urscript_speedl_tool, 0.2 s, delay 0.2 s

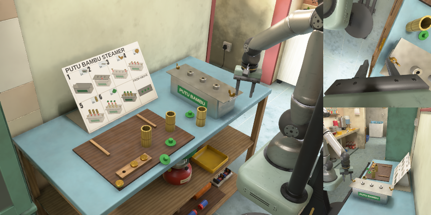R 379 751 1215, 0 100 0, -95 -1 30, 50. Camera 896, 1 57 82, 100 -2 0

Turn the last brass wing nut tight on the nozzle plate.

speedl(in_tool([0.011, 0.035, -0.002, -0.02, -0.02, -0.08]), a=5)
rq_move(139)
